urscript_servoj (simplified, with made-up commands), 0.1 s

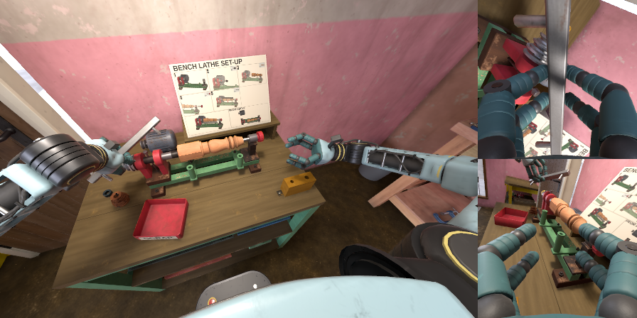R joints 76 87 -109 92 12 69 130, 440 -303 188, 34 94 -1, 91 -32 25, 45, tips 19 -31 131, 19 31 131, -19 30 131, -19 -31 131. L joints 57 59 -53 129 37 -89 -84, 532 235 233, 72 12 -68, 51 57 64, 13, tips 18 14 130, 19 -15 130, -19 -15 130, -19 14 130. Torso joints 690. Base. Head -16 49. Camera 128 -22 586, 62 -18 -76, -28 -96 0
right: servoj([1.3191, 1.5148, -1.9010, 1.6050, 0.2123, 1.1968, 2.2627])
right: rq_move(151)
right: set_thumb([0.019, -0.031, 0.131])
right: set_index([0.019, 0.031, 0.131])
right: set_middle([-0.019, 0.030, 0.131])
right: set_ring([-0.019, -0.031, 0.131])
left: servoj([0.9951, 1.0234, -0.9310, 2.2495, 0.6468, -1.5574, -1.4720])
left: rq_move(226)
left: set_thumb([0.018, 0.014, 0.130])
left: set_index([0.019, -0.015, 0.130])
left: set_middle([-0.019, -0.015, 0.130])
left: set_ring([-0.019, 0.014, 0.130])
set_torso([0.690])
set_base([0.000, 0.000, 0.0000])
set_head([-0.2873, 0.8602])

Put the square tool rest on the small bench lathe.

right: servoj([1.3187, 1.5155, -1.9014, 1.6051, 0.2128, 1.1978, 2.2615])
left: servoj([1.0036, 0.8528, -1.0942, 2.3568, 0.3215, -1.6423, -1.4225])
left: rq_move(254)
left: set_thumb([0.018, -0.006, 0.120])
left: set_index([0.019, 0.016, 0.113])
left: set_middle([-0.019, 0.016, 0.112])
left: set_ring([-0.019, -0.014, 0.114])
